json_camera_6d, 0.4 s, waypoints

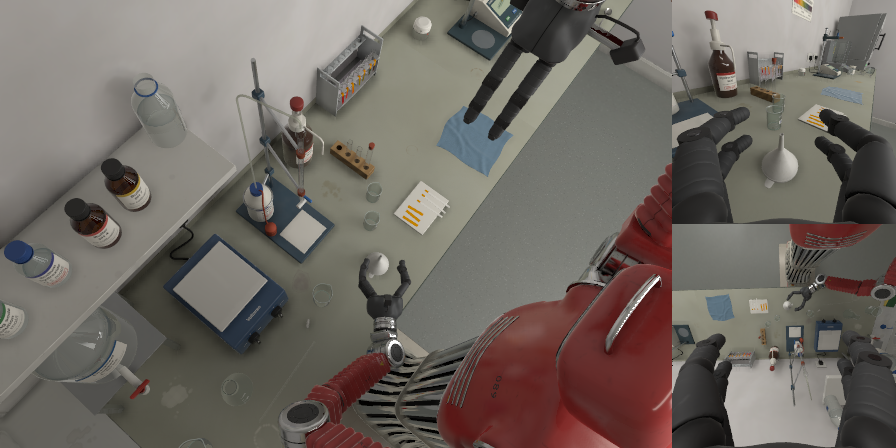R 230 -179 606, -6 36 93, -62 71 -32, 126, tips 18 -74 147, 18 74 147, -18 74 147, -18 -74 147. L 129 116 1267, 3 -87 48, 100 4 2, 78, tips 18 47 147, 18 -47 147, -18 -47 147, -18 47 147. Camera 1330, 6 -36 -93
{"right": {"position": [0.230, -0.179, 0.606], "rotation": [0.781, 0.597, -0.182, -0.621, 0.714, -0.322], "gripper": 0.126, "thumb": [0.018, -0.074, 0.147], "index": [0.018, 0.074, 0.147], "middle": [-0.018, 0.074, 0.147], "ring": [-0.018, -0.074, 0.147]}, "left": {"position": [0.129, 0.116, 1.267], "rotation": [0.035, -0.482, -0.875, 0.999, 0.041, 0.017], "gripper": 0.078, "thumb": [0.018, 0.047, 0.147], "index": [0.018, -0.047, 0.147], "middle": [-0.018, -0.047, 0.147], "ring": [-0.018, 0.047, 0.147]}}

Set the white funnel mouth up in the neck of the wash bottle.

{"right": {"position": [0.230, -0.179, 0.605], "rotation": [0.781, 0.597, -0.181, -0.621, 0.715, -0.323], "gripper": 0.126, "thumb": [0.018, -0.074, 0.147], "index": [0.018, 0.074, 0.147], "middle": [-0.018, 0.074, 0.147], "ring": [-0.018, -0.074, 0.147]}, "left": {"position": [0.128, 0.119, 1.274], "rotation": [0.062, -0.481, -0.874, 0.998, 0.038, 0.049], "gripper": 0.078, "thumb": [0.018, 0.047, 0.146], "index": [0.018, -0.047, 0.147], "middle": [-0.018, -0.047, 0.147], "ring": [-0.018, 0.047, 0.147]}}
